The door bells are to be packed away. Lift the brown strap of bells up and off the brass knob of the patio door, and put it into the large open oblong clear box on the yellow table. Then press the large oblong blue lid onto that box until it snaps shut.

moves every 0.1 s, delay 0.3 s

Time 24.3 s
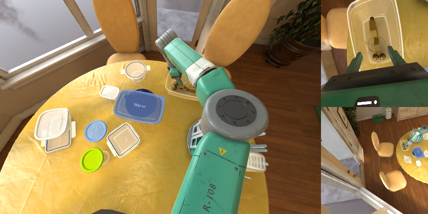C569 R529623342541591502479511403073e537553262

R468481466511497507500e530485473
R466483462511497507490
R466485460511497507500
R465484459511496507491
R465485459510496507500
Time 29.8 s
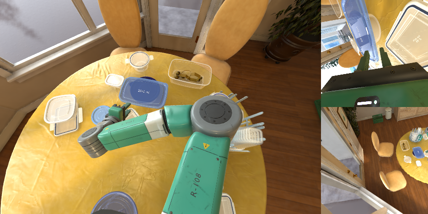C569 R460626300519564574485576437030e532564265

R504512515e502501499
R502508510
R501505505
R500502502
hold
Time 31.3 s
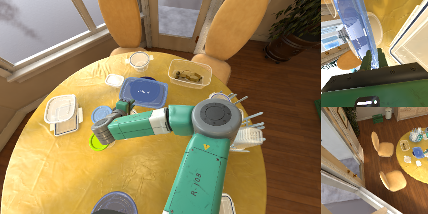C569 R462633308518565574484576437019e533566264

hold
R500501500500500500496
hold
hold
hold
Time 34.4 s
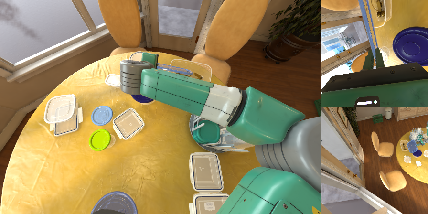C569 R499595339520565573483576437008e556542245

R551499528e507501491
R546500525e505500493
R539499522
R528499516501501500500
R518499510
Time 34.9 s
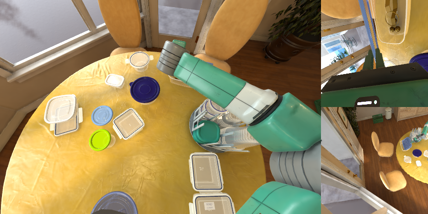C569 R525595353522565573482576437008e560543239

R508500505
R503500502
hold
hold
hold
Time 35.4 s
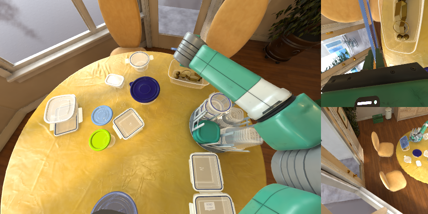C569 R534595358522565573482576438008e561544239

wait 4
R500506499500500500508
R500513499500499499500
R500522498500499498500
R500526497
R499527494e501512500
R498525491e504511498
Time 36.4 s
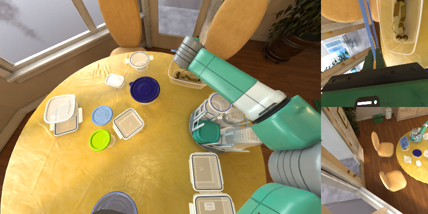C569 R534599357522564573483577438008e561547239

R497525486
R496528483
R496530481499500501508
R496532483
R496531486499500501508
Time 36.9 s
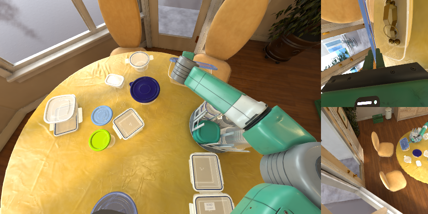C569 R532612352523564574484577438010e563554237

R496529489499501501508
R498524492499501501508
R499518494e500508498
R500512496500500501508e500506498
R499508497e500503499
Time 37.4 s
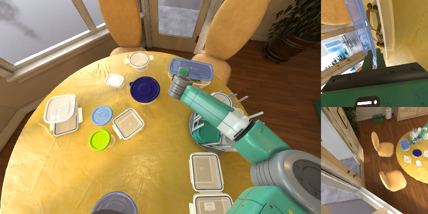C569 R531626345522564573482576438012e564564234

hold
R500501499500500500511
hold
R500499499499500500500
R499497498498500500500
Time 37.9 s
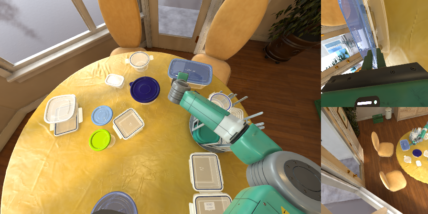C569 R530630344522564573482577438024e564566233

R498495495496500501500
R498493492492500502500
R497492491489500503500
R498493494492500502500
hold
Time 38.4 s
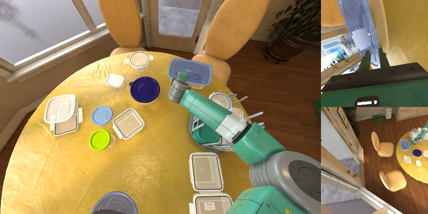C569 R530629342521569570481573434024e565562233

hold
hold
hold
hold
R502499503497500501497
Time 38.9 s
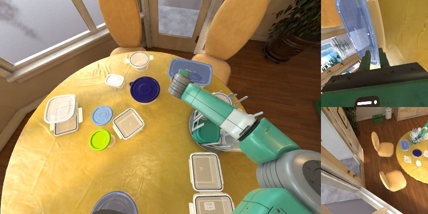C569 R529627341520574565479568429024e564558234

R505497507495499501500
R510494515492499502497
R515494520489499503500
R519496526488499504497
R521498529488498504500
R522500530489499503497
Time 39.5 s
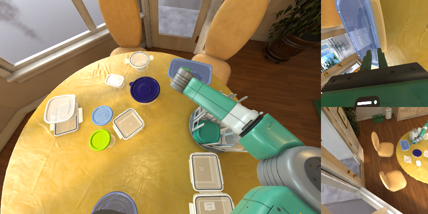C569 R532626345518579559479561424018e562554239

R521502529489499503500
R517505524491499503497
R513509518493499502500
R507512509496500501497e484508513
R503515502e492505507
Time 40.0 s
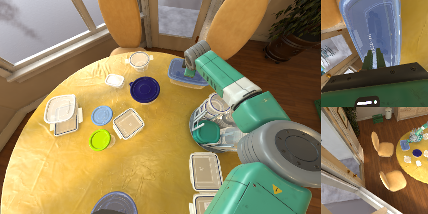C569 R542626359511590542477543413007e550557252

R501514498500500499500
R500513496
R499513496
R499517494
R498518494
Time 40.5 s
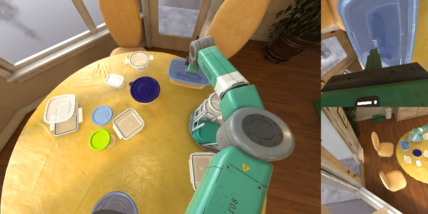C569 R545631362510592538477539411000e546559255

R498519494
hold
hold
R499516495
R499512497
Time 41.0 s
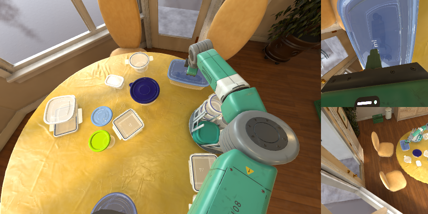C569 R545631361510592539477540411000e547560253

R499503499
R500491501
R500475502
R501461503
R501455500
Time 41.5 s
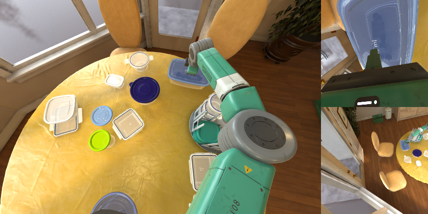C569 R545630362510592537477539411000e546559255

R499454495500500500538e507471493
R497456488e511469489
R496459483500500500540e514471484
R494462478499500500540e515475481
R494465477499500501540e514477481
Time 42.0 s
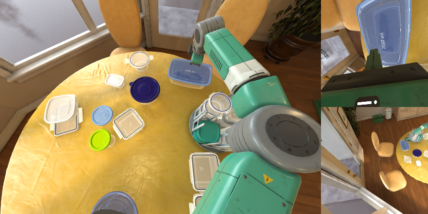C569 R545609360510592538477539411022e549548252

R495473481499500501540e510480485
R497482487500500500529e507487489
R498491494500500500500
R499497498
hold
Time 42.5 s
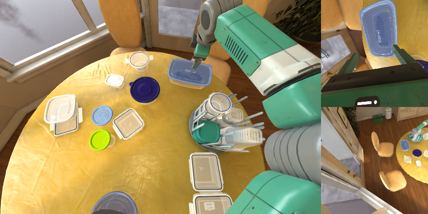C569 R542594351510592538477539411110e555537244

hold
hold
hold
hold
hold
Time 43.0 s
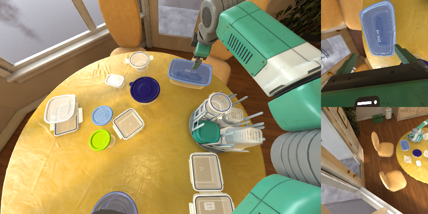C569 R542593350510592537477539411110e556537244

hold
hold
hold
hold
hold
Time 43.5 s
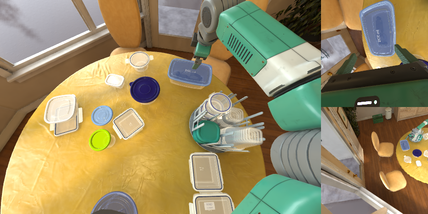C569 R542593350510592537477539411110e556537244

done
